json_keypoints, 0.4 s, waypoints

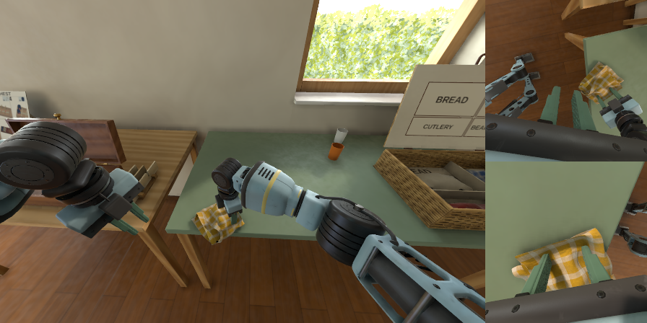R 530 65 14, 0 0 -100, -90 -44 0, 50. L 373 250 207, 10 -14 -98, 90 -40 15, 20. Base. Head 3 39. Camera 191 4 542, 78 4 -63, 5 -100 0
{"right": {"points": [530.3, 64.8, 134.5, 561.3, 79.9, 14.4, 498.7, 49.4, 14.5]}, "left": {"points": [360.9, 266.7, 325.3, 390.8, 241.5, 210.1, 354.6, 257.5, 204.1]}, "base": [0.0, 0.0, 0.000], "head": [0.050, 0.680]}

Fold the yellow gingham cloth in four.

{"right": {"points": [529.0, 59.7, 131.5, 561.5, 71.4, 11.4, 496.0, 47.6, 11.6]}, "left": {"points": [361.2, 266.6, 325.2, 391.0, 241.4, 210.0, 354.8, 257.4, 204.1]}, "base": [0.0, -0.2, 0.000]}
